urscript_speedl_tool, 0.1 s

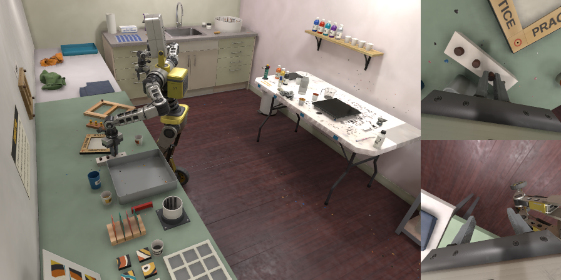R -503 976 2291, 0 100 0, 95 0 -30, 70. L -496 1046 1355, 0 100 -1, 58 1 81, 13. Base. Camera 1097, 3 56 83, 100 -6 0

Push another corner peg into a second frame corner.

speedl(in_tool([0.000, 0.000, 0.000, 0.00, 0.00, 0.00]), a=5) # right
rq_move(92) # right
speedl(in_tool([0.053, 0.028, -0.109, 0.00, 0.00, 0.00]), a=5) # left
rq_move(255) # left
set_base([0.000, 0.000, 0.00])
